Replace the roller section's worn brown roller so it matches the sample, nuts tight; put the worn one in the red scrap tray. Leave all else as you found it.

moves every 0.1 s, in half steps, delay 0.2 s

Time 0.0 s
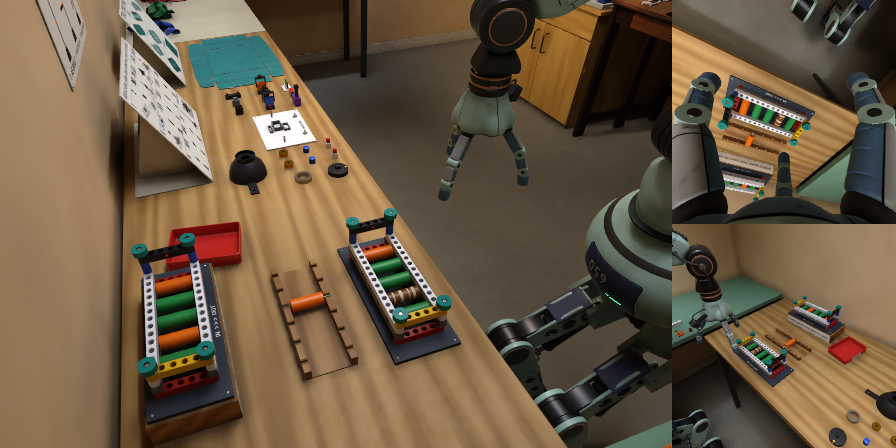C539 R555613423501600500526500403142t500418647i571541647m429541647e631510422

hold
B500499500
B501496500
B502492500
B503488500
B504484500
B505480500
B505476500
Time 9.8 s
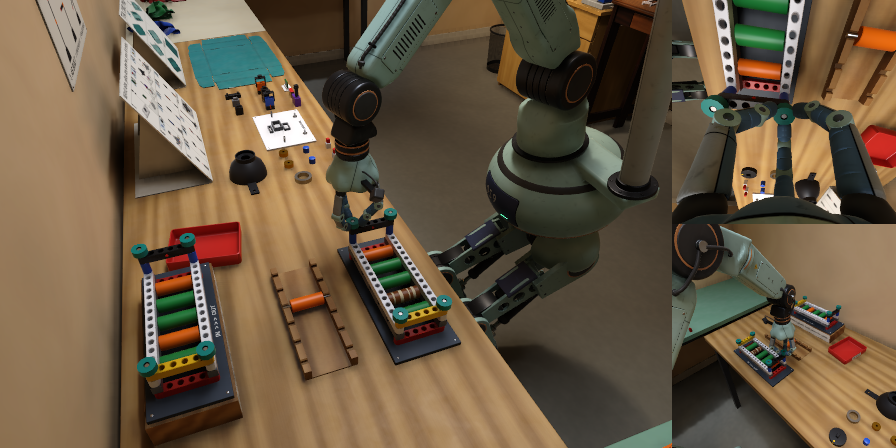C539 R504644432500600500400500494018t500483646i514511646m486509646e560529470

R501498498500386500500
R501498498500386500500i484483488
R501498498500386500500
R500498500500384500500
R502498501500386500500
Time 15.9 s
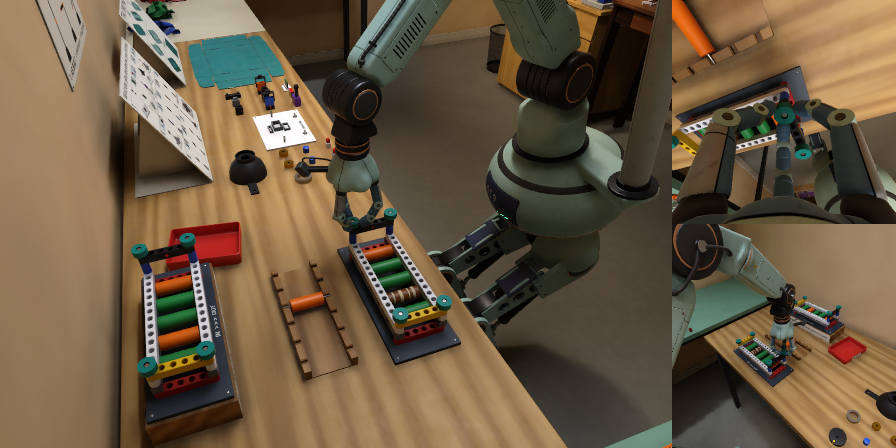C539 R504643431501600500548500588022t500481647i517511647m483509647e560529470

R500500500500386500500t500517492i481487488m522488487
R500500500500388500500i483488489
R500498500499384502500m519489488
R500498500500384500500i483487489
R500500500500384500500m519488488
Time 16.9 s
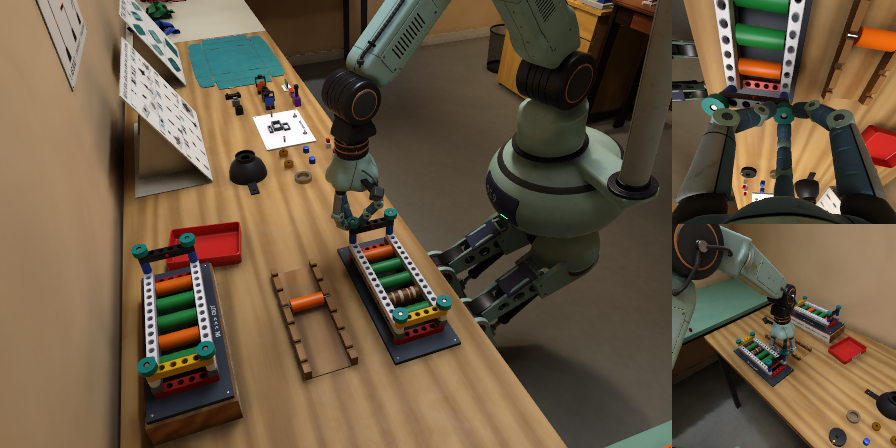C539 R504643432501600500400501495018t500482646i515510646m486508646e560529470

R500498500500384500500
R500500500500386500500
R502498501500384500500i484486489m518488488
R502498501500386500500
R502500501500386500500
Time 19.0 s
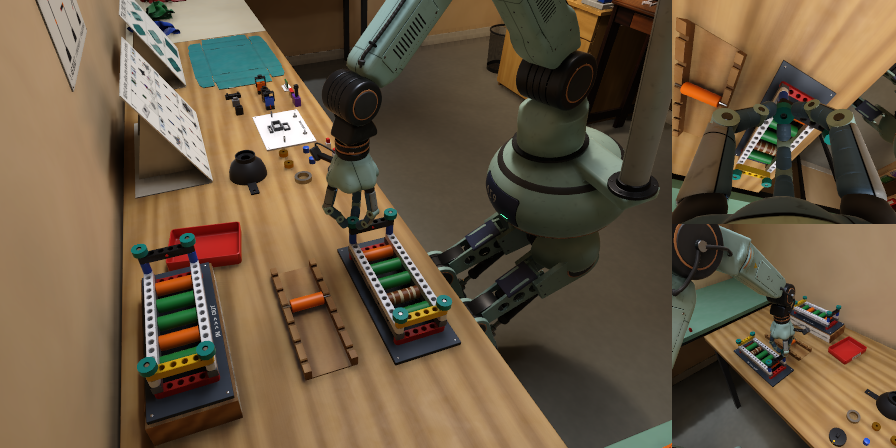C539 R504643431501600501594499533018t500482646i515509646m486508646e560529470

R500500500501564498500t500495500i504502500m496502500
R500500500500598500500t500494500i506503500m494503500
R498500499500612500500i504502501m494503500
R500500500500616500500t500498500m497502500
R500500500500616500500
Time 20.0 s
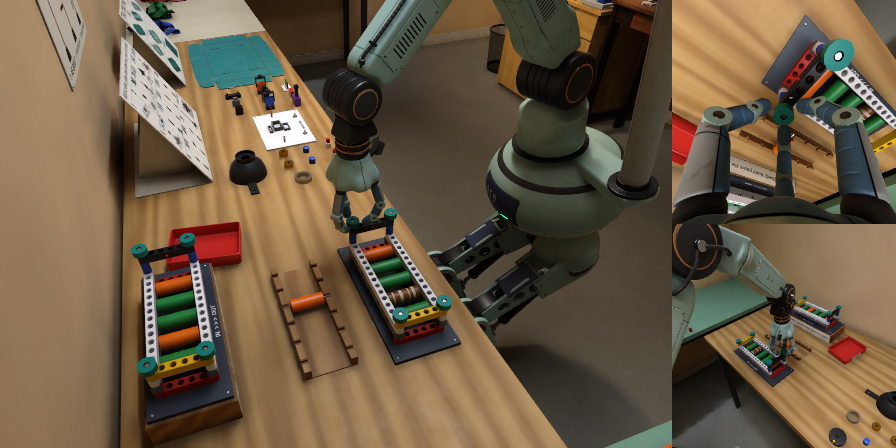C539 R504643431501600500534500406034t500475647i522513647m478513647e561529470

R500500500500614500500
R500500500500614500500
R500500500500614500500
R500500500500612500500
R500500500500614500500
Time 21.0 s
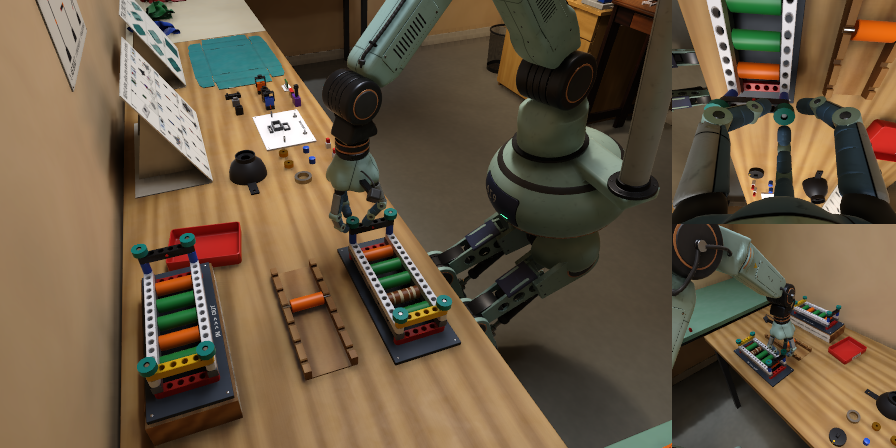C539 R504643432501600500403500524034t500475647i522513647m478513647e561529470

R500500500500614500500
R500500500500616500500
R500500500500612500500
R500500500500614500500
R500500500500616500500
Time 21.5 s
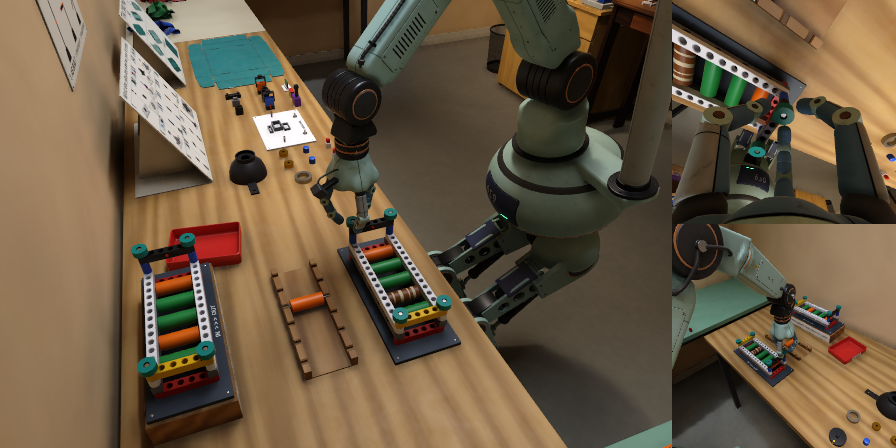C539 R504643432501600500476500597034t500475647i522513647m478513647e560529470

R500500500500608500500
R500500500500568500500
hold
hold
hold
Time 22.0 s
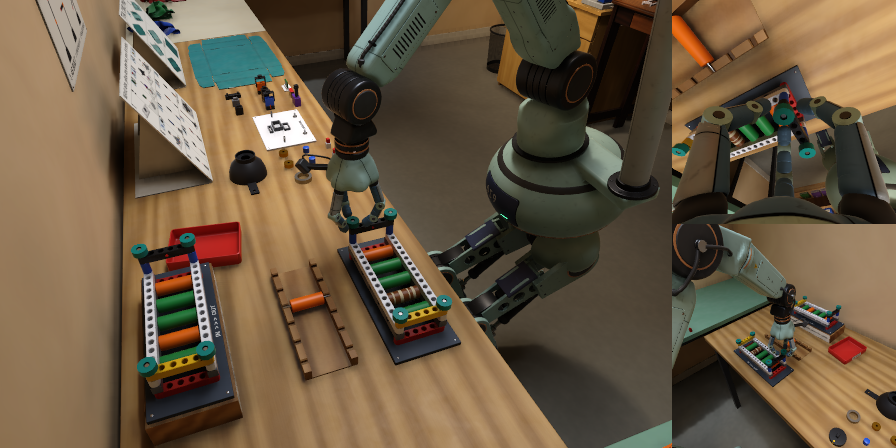C539 R504643432501600500564500577034t500475647i522513647m478513647e561529470

R500500500500498500500t500505500i495497500m504497500
R500500500500496500500
R500500500500494500500t500505500i495497500m504497500
R500500500500490500500t500505500i495497500m505497500
R500500500500484500500t500505500i495497500m505497500
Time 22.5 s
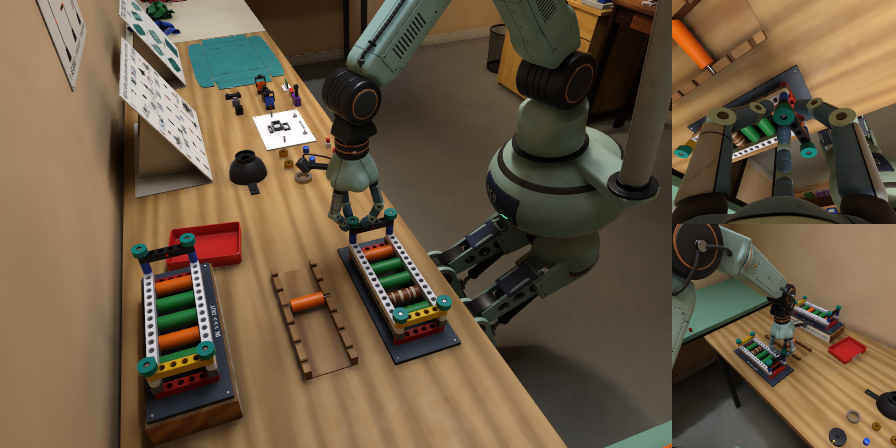C539 R504643432501600500563500577026t500479647i518510647m481511647e561529470

R500500500500474500500t500501500i497498500m501500500
R500500500500440500500t500506497i492495495m508496495
R500500500500404500500t500512494i485490491m516492491
R500500500500388500500t500515492i482488488m520490488
R500498500500386500500t500516492i481488487m520489488
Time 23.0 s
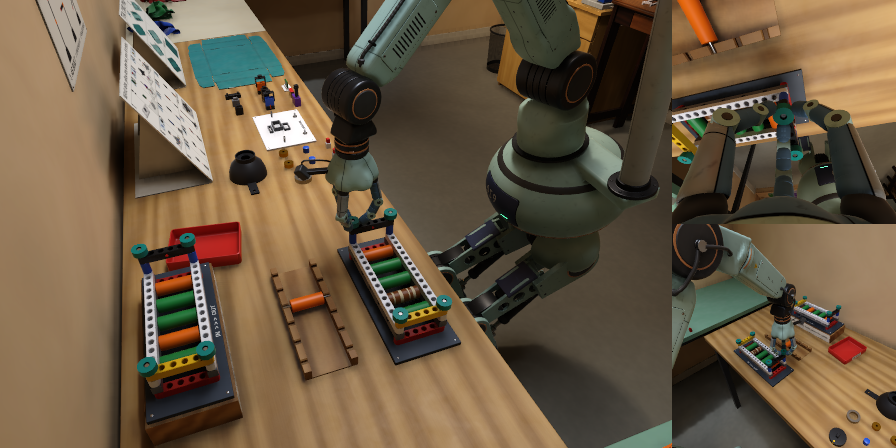C539 R504643432501600500531500595020t500481647i515509647m483509647e561529470

R500498500500386500500
R500498500500386500500
R502498501500384500500i482487488
R502498501500384500500
R502498501500384500500
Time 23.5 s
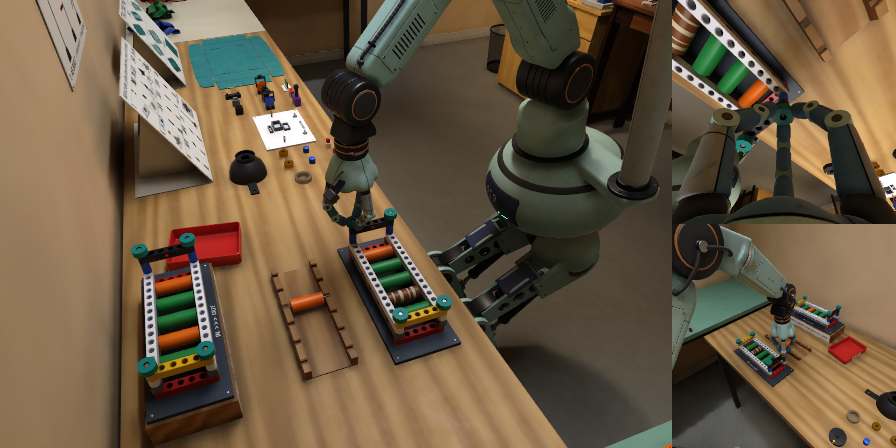C539 R504643431501600501432500573018t500482646i514509646m484509646e560529470

R502498501498386499500
R502498501498386499500
R501498503500384500500
R499498502500384500500i483486488m519490489
R500498500500386500500
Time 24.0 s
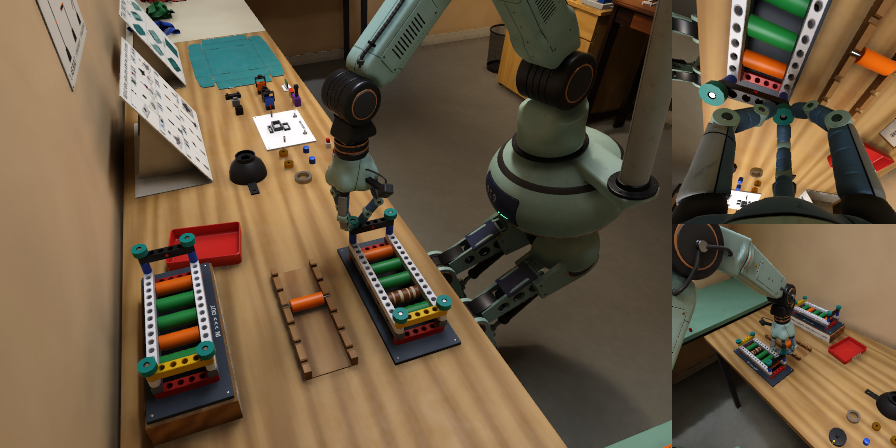C539 R504643431501600500404501474018t500482646i514509646m484509646e560529470

R499498502500386500500
R499498502500388500500
R500498500500386500500
R500498500499386502500
R499498502499386502500
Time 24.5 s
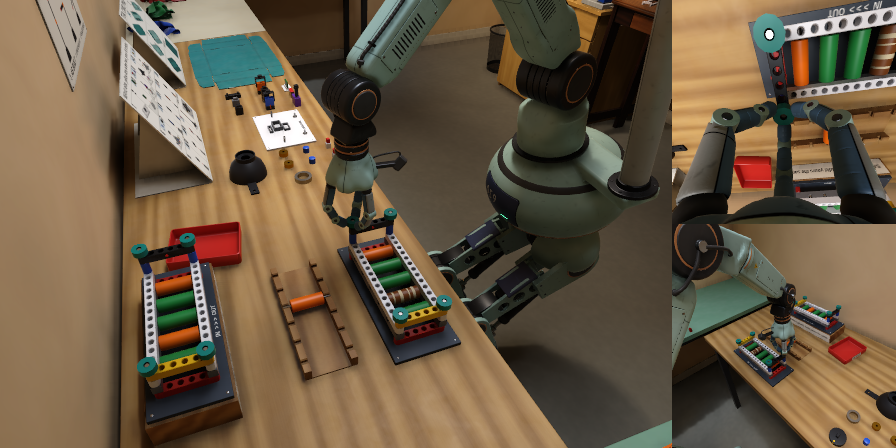C539 R504643431501600500478501402018t500482646i514509646m485509646e560529470

R499498502500386500500
R499498502500384500500
R500498500500386500500
R500498500500384500500
R500498500500386500500
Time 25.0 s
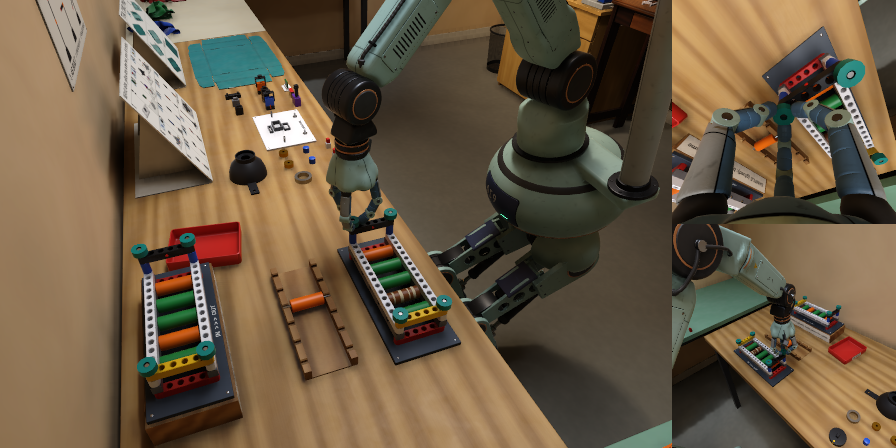C539 R504643431501600500576499435018t500482646i514509646m485509646e561529470

R500498500500386500500i482486488m518488489
R500498500500396500500
R500498500500436500500
R500498500499478502500
Rt500513494i486487491m515491492
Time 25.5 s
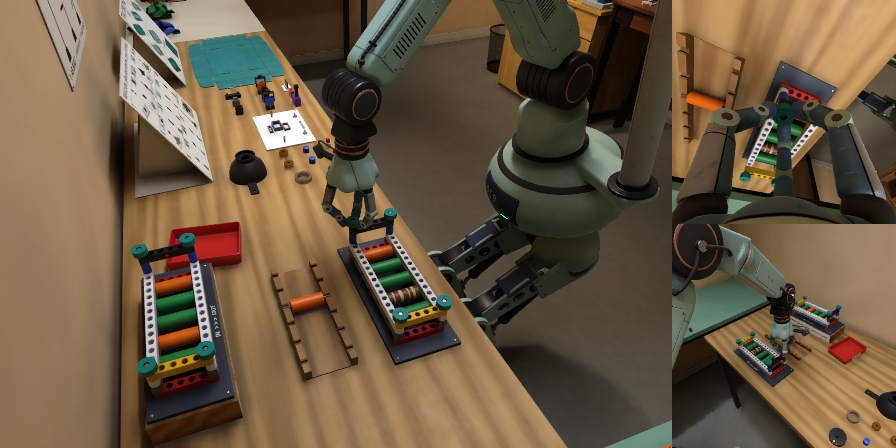C539 R504643432501600501596499529018t500482646i514509646m485509646e560529470

R500498500500500500500t500511495i489489493m512492494
hold
Rt500508496i491491494m509494495
R500498500500502500500t500503499i497497499m503498499
R498498499500506500500t500499500i501501500m499501500
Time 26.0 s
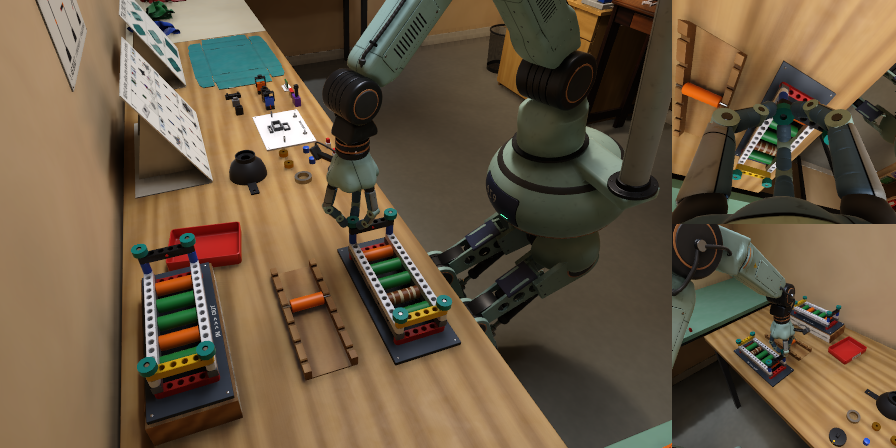C539 R504643432500600501594499533019t500482646i515509646m484509646e561529470

R498500499500514500500t500497500i502502500m498502500
R500500500500528500500t500495499i504502499m496502499
R500500500500564500500t500494500i506503500m495502500
R500500500500598500500t500496500
R500500500500616500500i503502500
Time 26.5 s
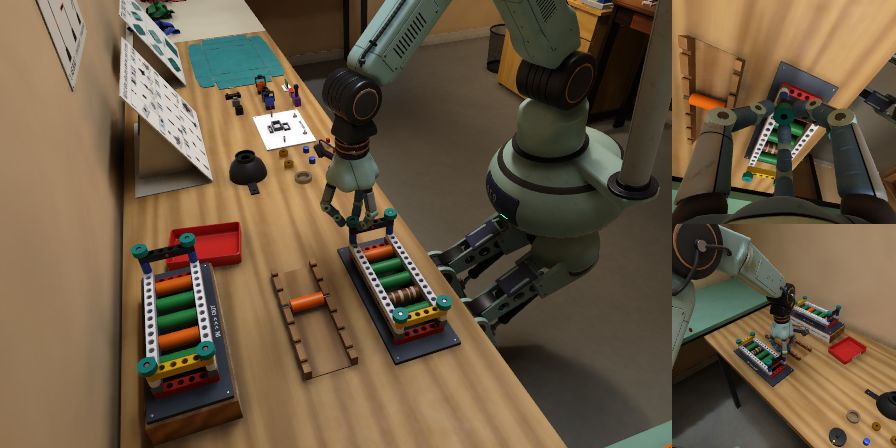C539 R504643431500600500599499516027t500478646i518511646m481511646e561529470

R500500500500616500500i501500500m499501500
R500500500500616500500
R500500500500620500500
R500500500500620500500
R500500500500616500500
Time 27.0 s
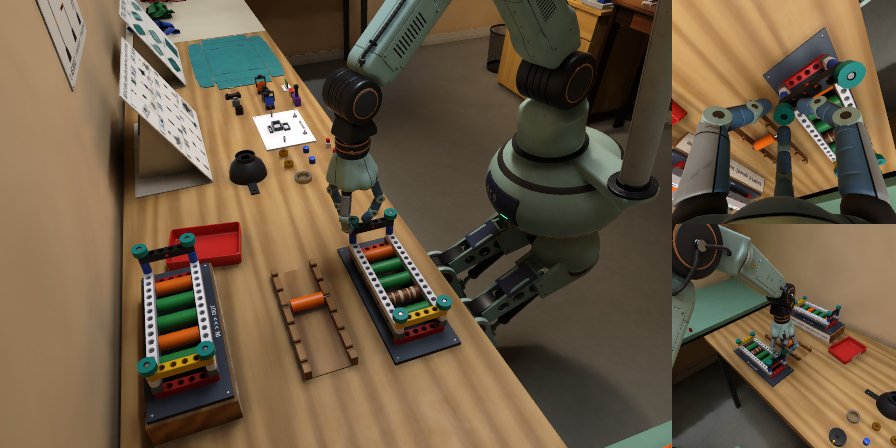C539 R504643431500600500560500420034t500475646i522512647m478513646e561529470

R502500501500616500500
R502500501498618499500
R500500500498620499500
R500500500501618498500
R500500500501616498500
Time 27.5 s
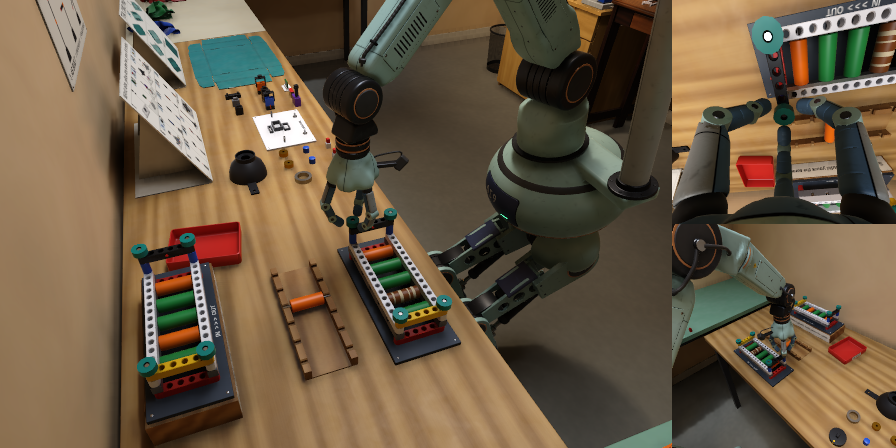C539 R504643432500600500455500411034t500475646i522512647m478513646e561528470

R500500500500620500500
R500500500500616500500
R500500500500608500500
R498500499500570500500
hold
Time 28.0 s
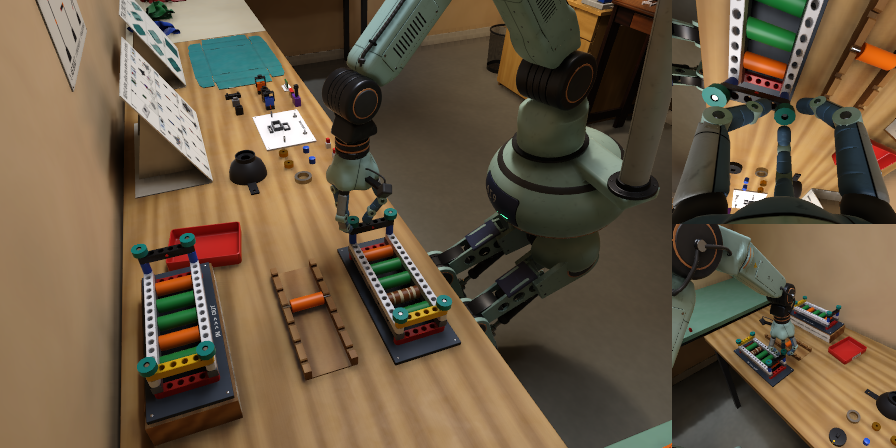C539 R504643432501600500400501500034t500475646i522512647m478513646e561529470

R500500500
R500500500500500500500
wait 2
R500500500500498500500t500504500i495498500m504498500
R500500500500494500500
R500500500500492500500t500504500i495498500m504498500
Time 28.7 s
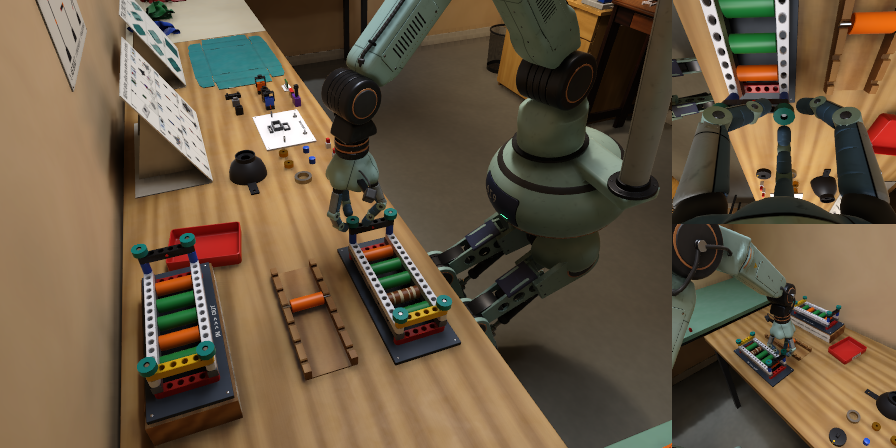C539 R504643431501600500402501521034t500475646i522512647m478513646e561529470

R500500500500492500500t500504500i495497500m504497500
R500500500500486500500t500504500i496497500m504497500
R500500500500474500500t500504500i500499499m504497500
R499500502500438500500t500501500i498498499m501500500
R499500502500402500500t500506497i490494495m508496496
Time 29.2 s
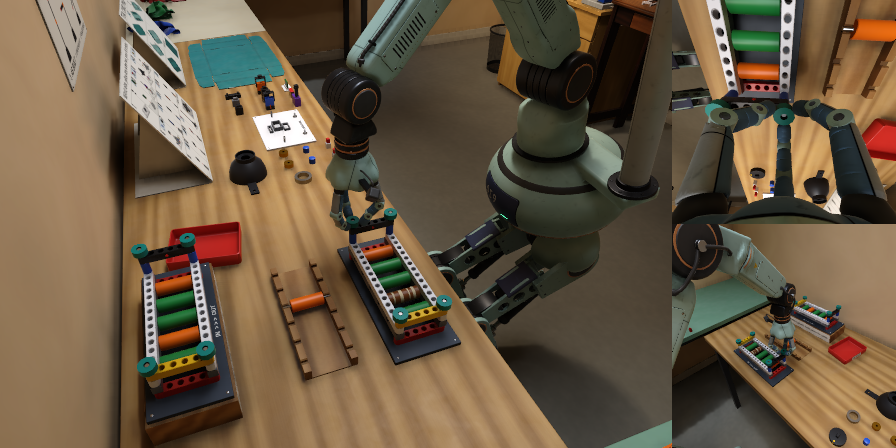C539 R504643431501600500401501512022t500481646i516510647m483510647e561529470

R499500502500386500500t500511494i483490491m515492491
R497500501500382500500t500516492i478487487m520489488
R497500501500384500500
R497500501499382502500i479489488m519490489
R497500501499382502500
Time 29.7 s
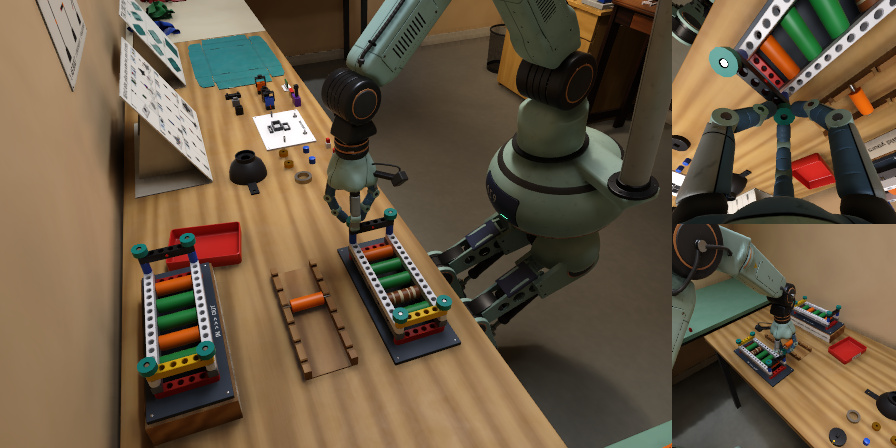C539 R504643431501600500426501433019t500482646i515509646m485508646e560529470

R496498500500382500500
R497498498500382500500
R497500498500382500500
R497500498500384500500
R497498498499382502500
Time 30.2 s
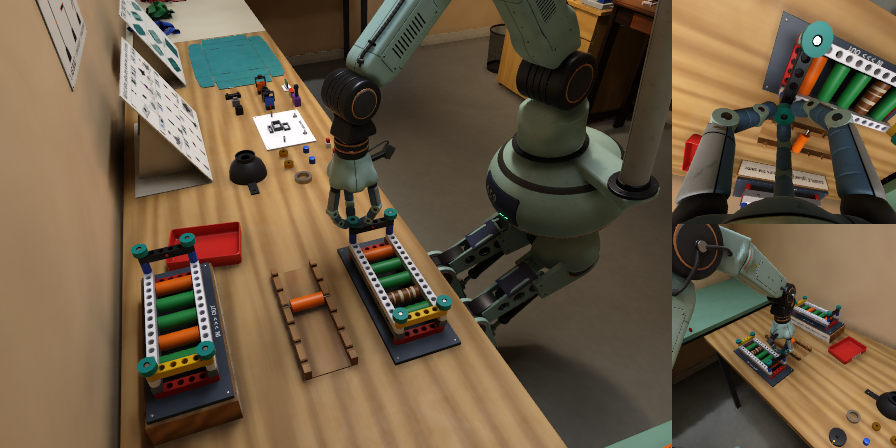C539 R504643431501600500527500404019t500482646i515508646m485508646e560529470

R498498496499380502500
R498496496499382502500
R498496496500382500500
R499496497500392500500
R500496496500432500500
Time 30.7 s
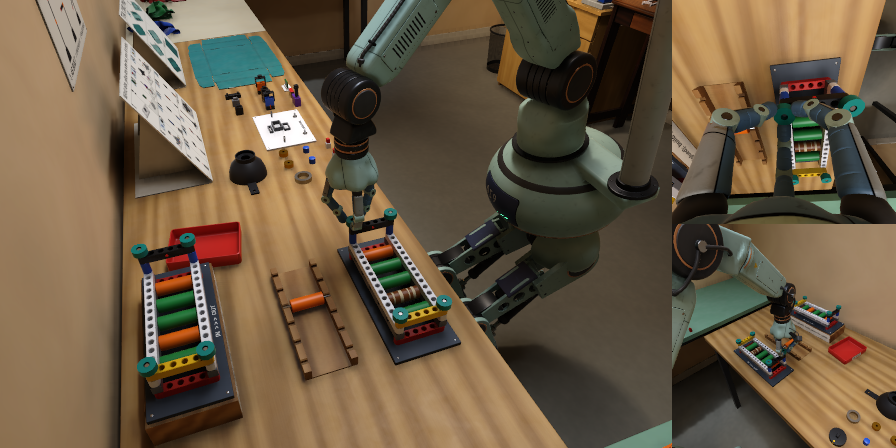C539 R504642431501600500598499482018t500483646i516508647m485509646e561529470

R499498497
hold
hold
R499486497
R499472497497504501500
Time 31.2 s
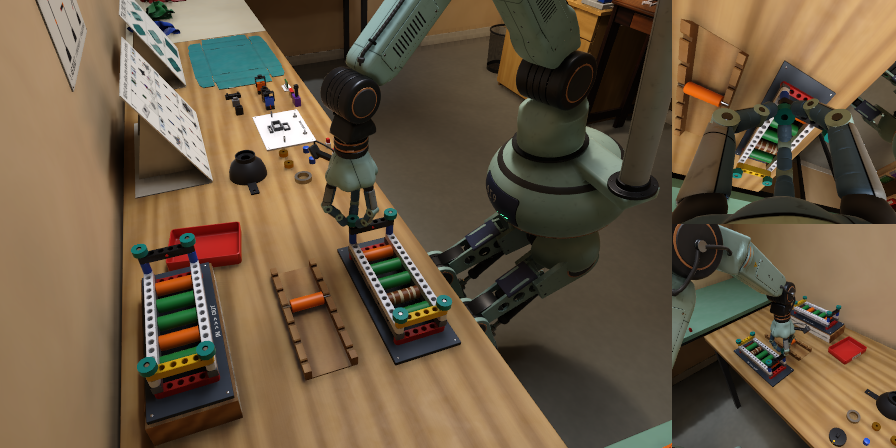C539 R504642431501600501594499534018t500483646i516508647m485509646e561529470

R494472499497522501500i478490488m518488489
R489484503500544500500t500512494i481492490m515490491
R482494508501570498500t500509496i484494492m512492493
R478502510500592500500t500510495i484493491m514491492
R475508511500602500500t500512494i482491490m517490490
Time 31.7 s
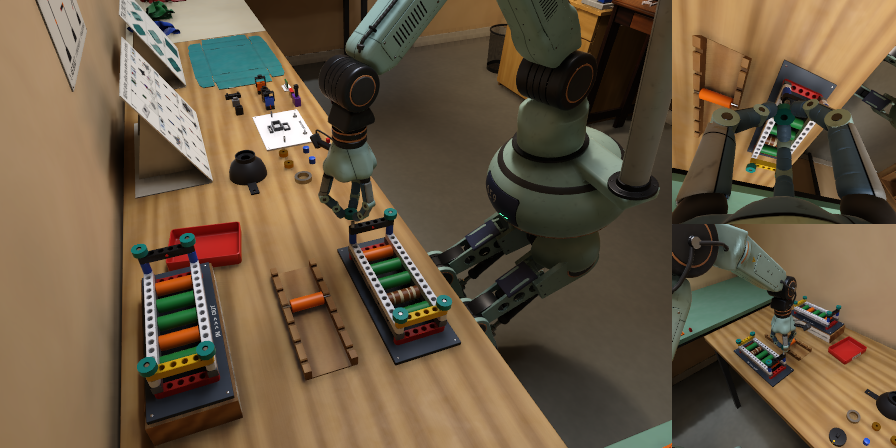C539 R502637431500600500598500518018t500483646i515509646m485509646e562527471

R473510510500604500500t500513494i481490489m520489489
R474514508502604501500t500514493i480490489m521489488
R475516511502604501500
R475516511500602500500
R475518511500602500500
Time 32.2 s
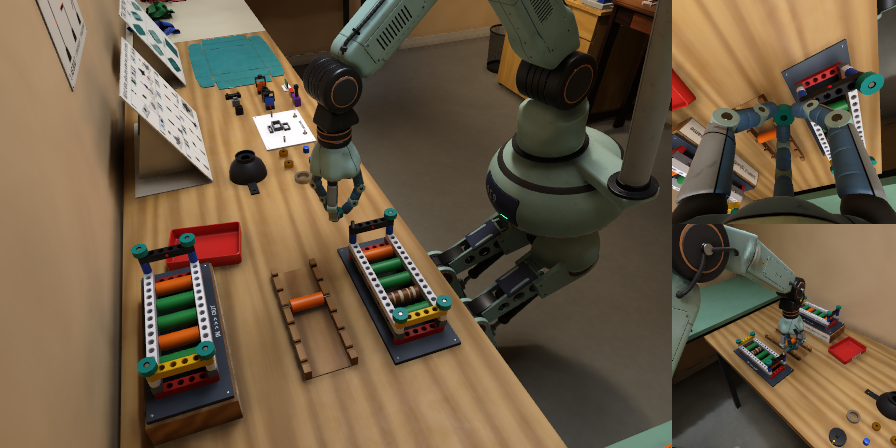C539 R496639434501600500573500432019t500483646i514509646m484508646e558530471

R474522508500602500500
R474522508499600502500
R473522510499602502500
R475524511500602500500
R475528511500600500500
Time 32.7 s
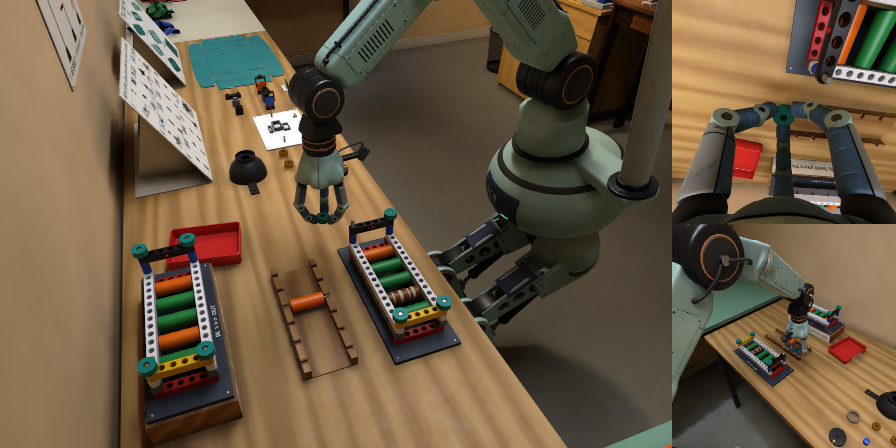C539 R489644437501600500486500401018t500483646i514509646m484508646e552535470

R475530511502602501500
R476532509500602500500
R476536509499598502500i481490489m521490488
R476542509499592502500
R479548509500584500500
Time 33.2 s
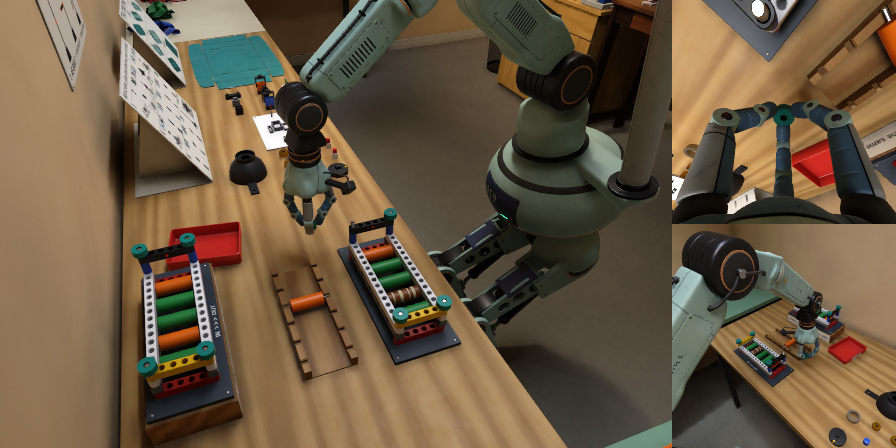C539 R482652439501600501410501456018t500483646i514509646m484508646e546542470

R488548505500558500500
R494544503499532502500
R499534502
R500520500t500509496i487493493m516493492
R500508500502500501500
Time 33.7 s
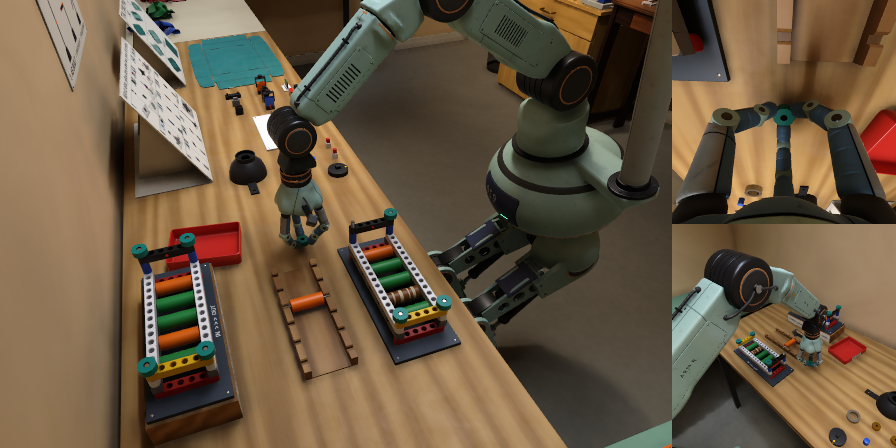C539 R477664441501600500402501518018t500483646i514509646m484509646e540550469

Rt500510495i486493492
R500504500500500500500t500512494i483492491m518492490
Rt500513493i481490489m520490488
Rt500511495i485492492m516492491
R500502500t500503499i495497498m506497498
Rt500499500i501501500m499501500
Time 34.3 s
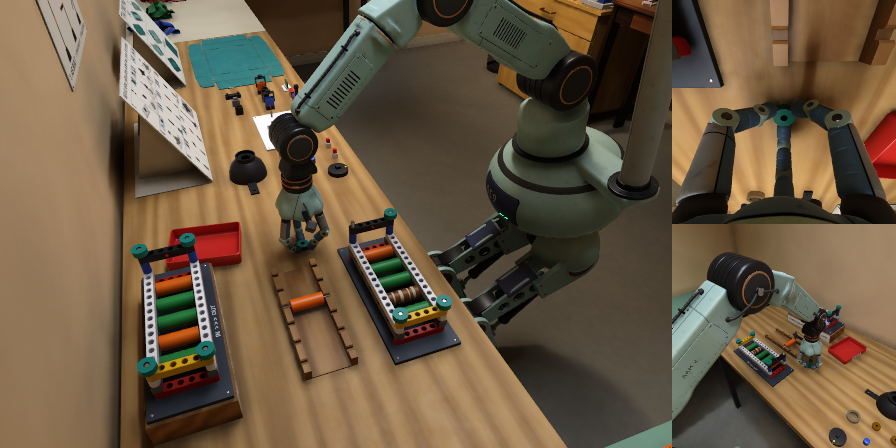C539 R477667441500600500402500519020t500482646i515509646m484509646e539551468

R500500500t500497500i503502500m497502500
R500498500t500495500i504503500m496503500
Rt500491500i508505500m493504500
Rt500493500i507504500
Ri505502500m496502500
Rt500499500
R500496500t500498500i502501500m498501500
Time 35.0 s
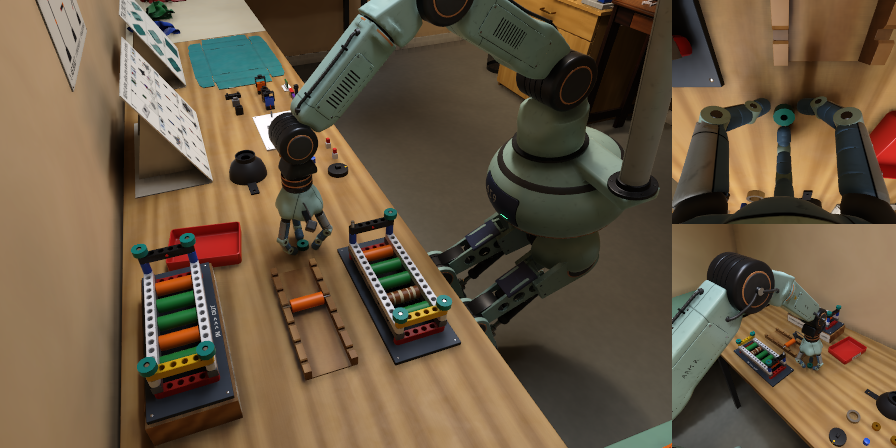C539 R477666441500600501402500519037t500473646i523514646m477513646e539551468

R500482500t500498501
R500464500500502500500
R510440499500514500500
R523422497500528500500
R539422497500548500500
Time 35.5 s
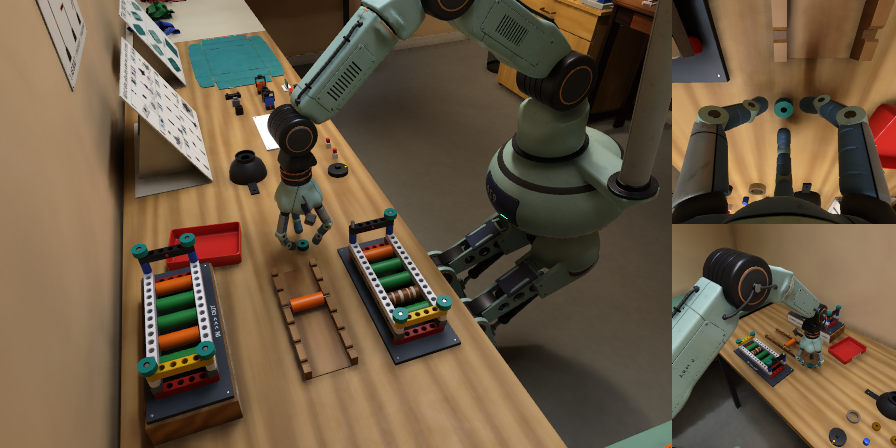C539 R478661441500600501402500521042t500471647i525515646m475514646e541549469

R553434496501566498500
R560446495501576498500
R562454496500580500500
R565462495498582499500
R566470494499584497500
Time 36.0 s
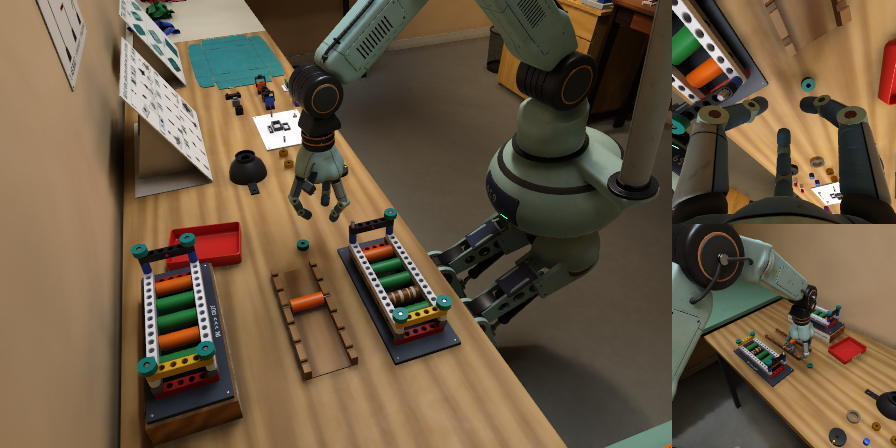C539 R490643440500600501428499570042t500471647i525515646m475515646e553534472

R566476494501586498500
R566480494500586500500
R566486494500584500500
R566490496501584498500
R560496495499578497500
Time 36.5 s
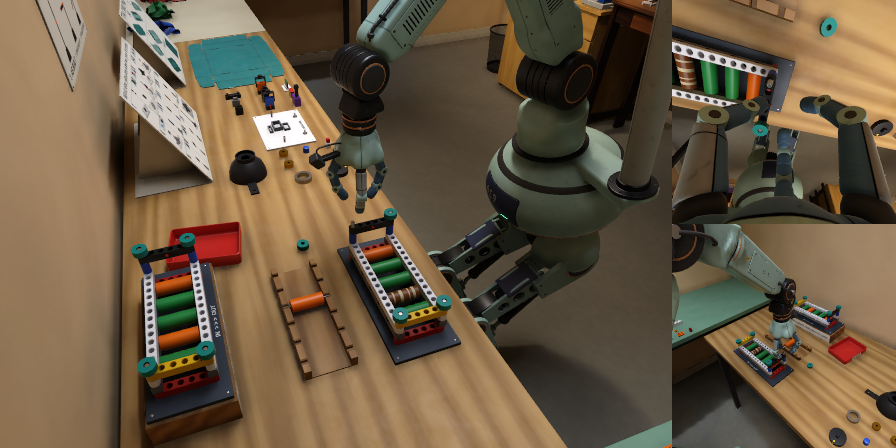C539 R509635439500600500500500600042t500471647i525515646m475515646e567523476

R551502495498566499500
R536508497500546500500
R520512498501528498500
R508510498
hold
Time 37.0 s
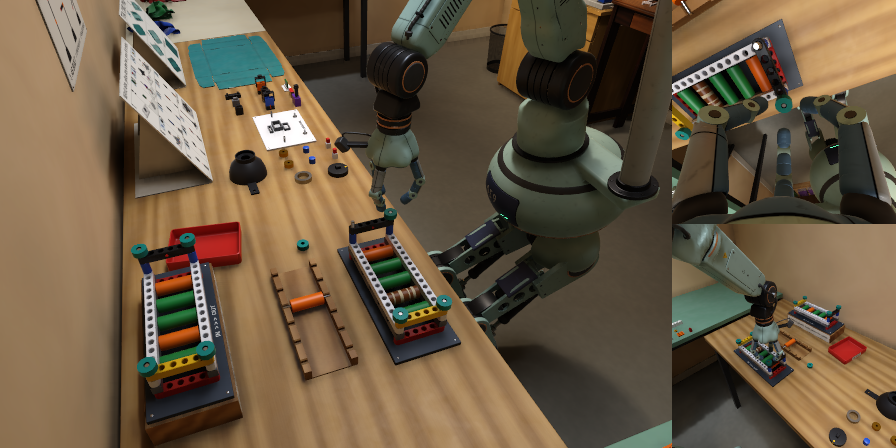C539 R522636438500600501556500583042t500471647i525515646m475515646e575518478

R499500502500500500500
hold
R500500500
hold
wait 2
R500512500t500505500i496497500m504498500
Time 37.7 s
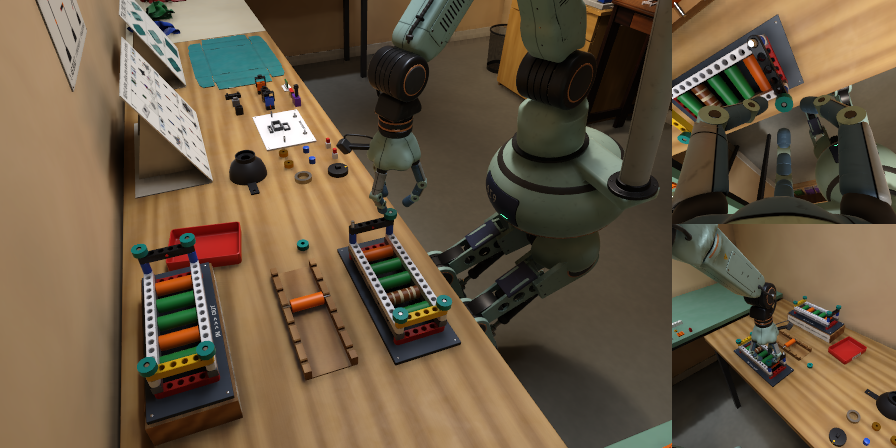C539 R523637438501600501559499581042t500471647i525515646m475515646e575518478

R500524500
R500530500t500505500
R500528500t500505500i496498500m504498500
R500520500t500505500i496498500
R500508500t500505500i496498500m504498500
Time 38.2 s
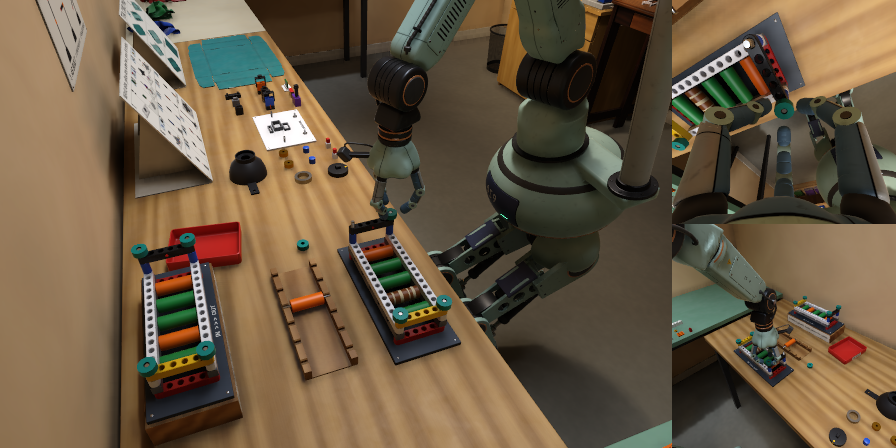C539 R523642438501600501559499581033t500476647i522512646m478513646e572520476

Rt500505500i496498500m504498500
Rt500505500i496498500
Rt500501500i496498500m504498500
Rt500500499i500500499m504498500
Rt500502499i498499499m500499500
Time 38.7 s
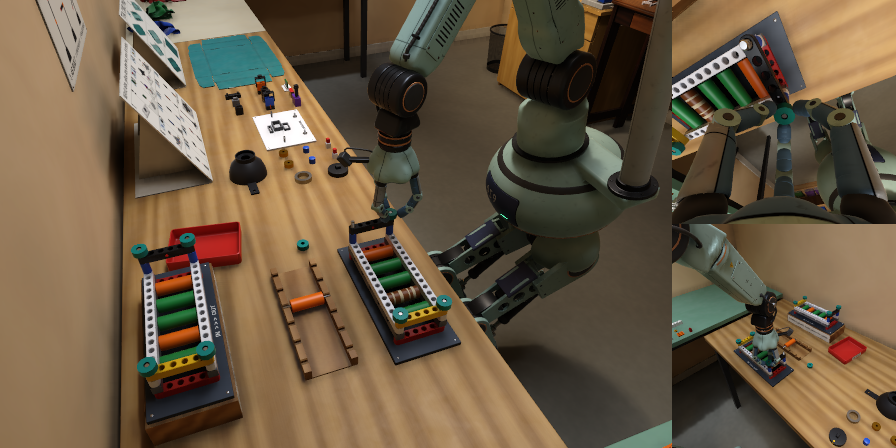C539 R523643438501600501559499581022t500482647i517510647m483510646e571521475

R500502500t500509497i491495496m507496497
Rt500514494i485491492m512493493
Rt500514494i484491492m513492492
Rm513492492
Rm513492493
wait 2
R502500501500484500500
R502500501500462500500t500514493i484491491m515491491
R502500501500430500500t500516492i482489490m517490490
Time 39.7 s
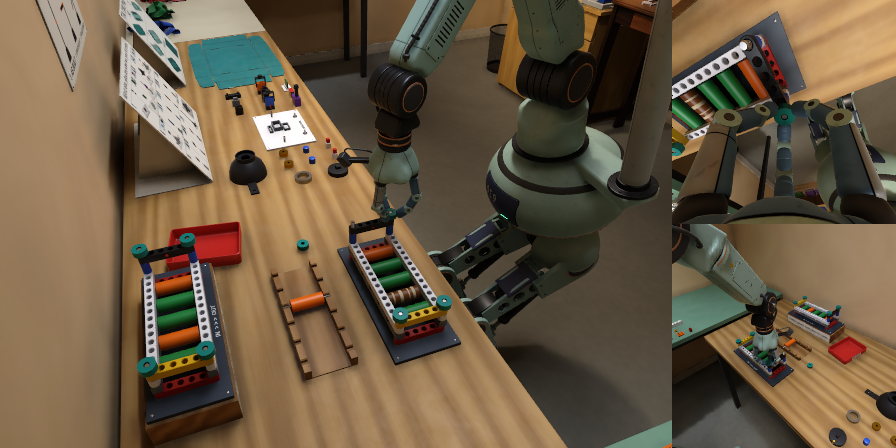C539 R523644438500600501559499581019t500483647i516509646m484509646e571521475

R502500501500402500500t500517492i481488489m519490489
R502500501500388500500
R502500501501382498500
R501498503501384498500
R501500503500384500500
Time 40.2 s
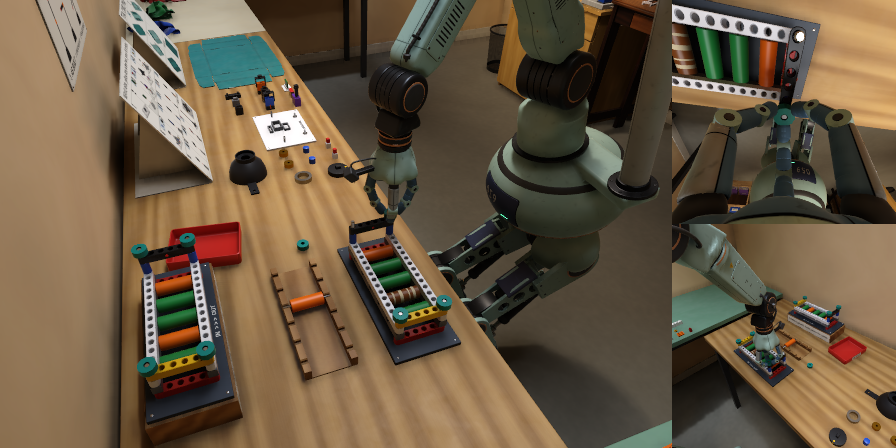C539 R523644438500600501492499600018t500483647i515509646m484509646e571521475

R501500503500386500500
R501498503500386500500
R499500502501384498500
R499500502501384498500
R499498502500384500500
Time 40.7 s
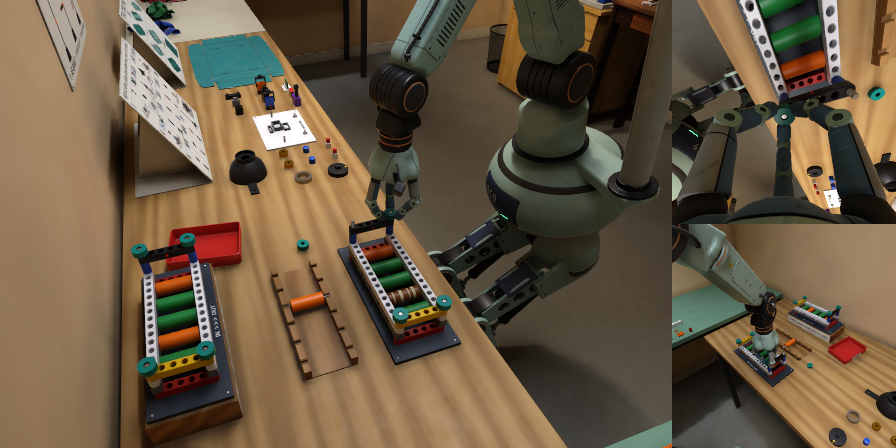C539 R523643438500600500408500540018t500483647i515509646m484509646e571520476

R499500502500384500500
R497500501500386500500
R497498501500386500500
R497500501500386500500
R497500501500388500500
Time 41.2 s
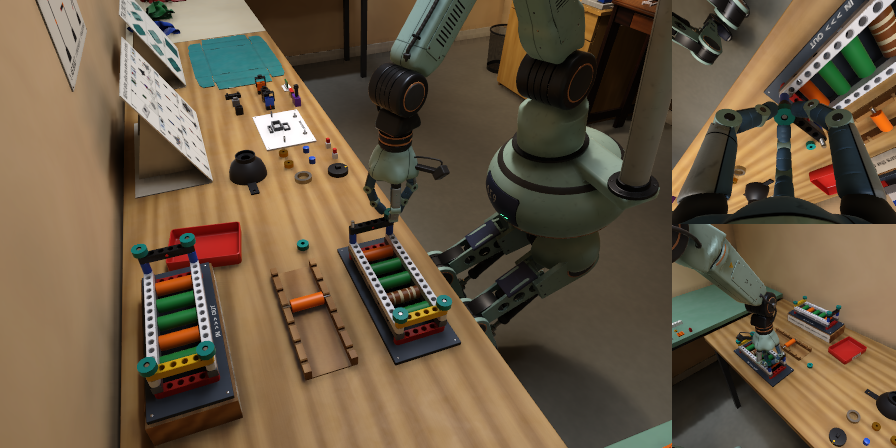C539 R523643438501600501422501438018t500484647i515509646m484509646e571521476

R498498499500384500500
R498500499500384500500
R498500499500384500500
R498500499500388500500
R499500497500386500500
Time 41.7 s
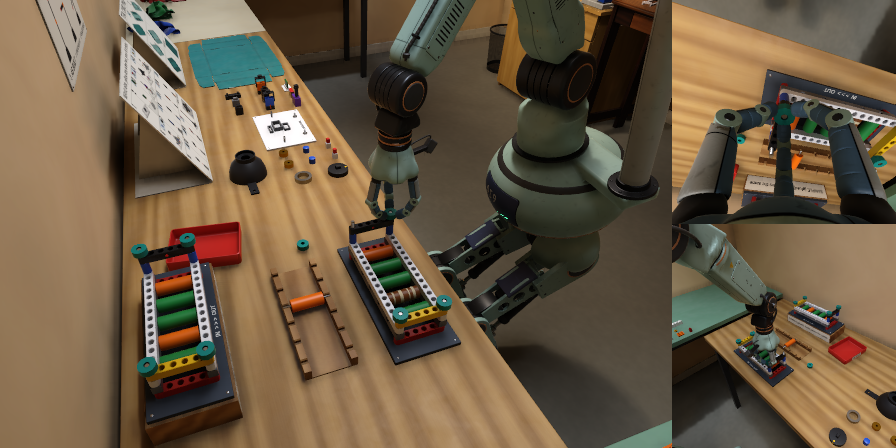C539 R523643438501600501519501402018t500484647i515509646m484509646e571521476

R499500497500386500500
R501500498500386500500
R501500498500388500500
R501500498498388499500
R501500498498394499500
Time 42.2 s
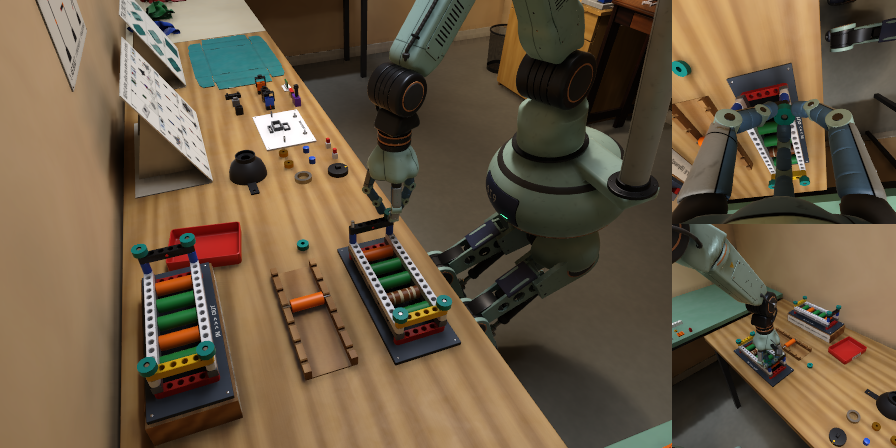C539 R523643438500600501595500470018t500484647i515509646m484509646e571521476

R501500498500432500500
Ri481489489m520489488
R503500499500496500500
hold
hold
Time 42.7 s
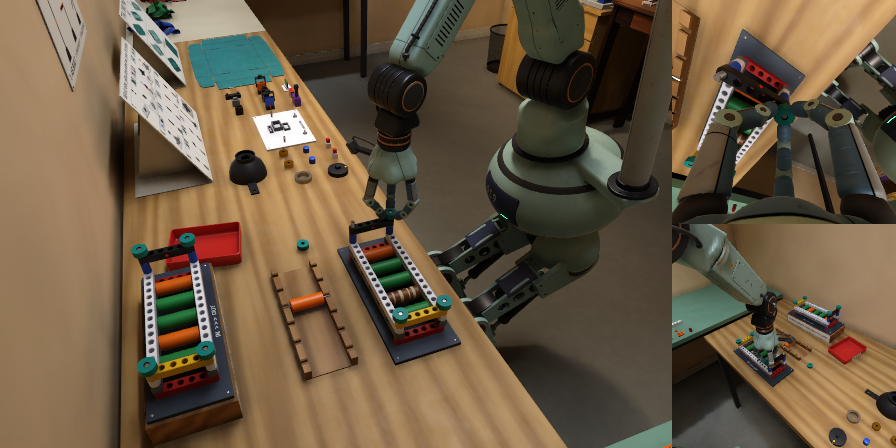C539 R522643438500600501591499541018t500484647i515509646m484509646e571521476

R502500501500504500500t500513494i485492492m515492492
R502500501500508500500t500504498i495497498m505497498
R503500499500516500500t500499500i501500500m499500500
R503500499500528500500t500497500i503502500m497501500
R500500500500564500500t500496500i503503500m495502500
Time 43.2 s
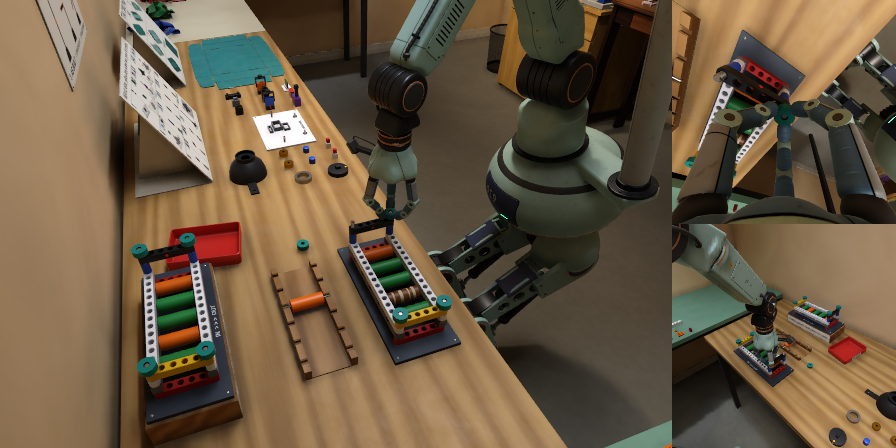C539 R523643438500600501592500539019t500483647i516509646m484509646e571520476

R500500500500598500500t500493499i505505499m493504500
R500500500500612500500i504503500m496503501
R500500500500614500500t500496500i502501500m498501501
R500500500500614500500t500499500
R500500500500614500500
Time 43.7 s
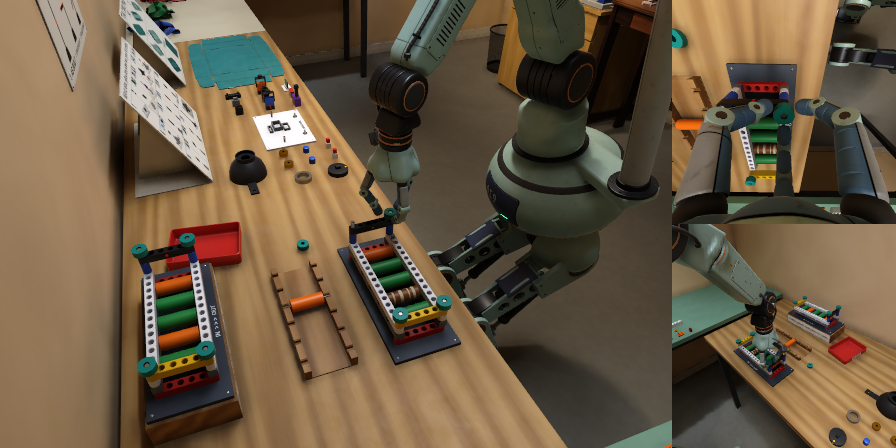C539 R523643438500600501596500472033t500476646i521512646m478513646e571520476

R500500500500614500500
R500500500500614500500
R500500500500614500500
R500500500500614500500
R500500500500614500500
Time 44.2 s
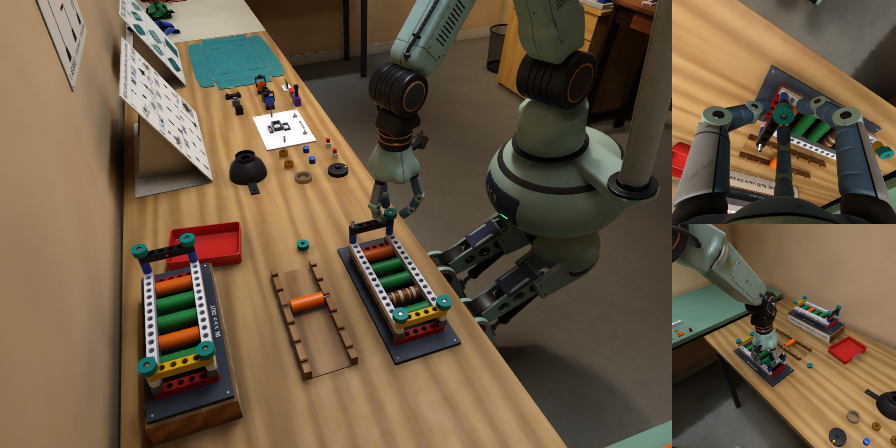C539 R523643438500600501521501402034t500475646i522512646m478512647e571520476

R500500500500616500500
R500500500499616502500
R500500500499614502500
R500500500500614500500
R499500502500614500500
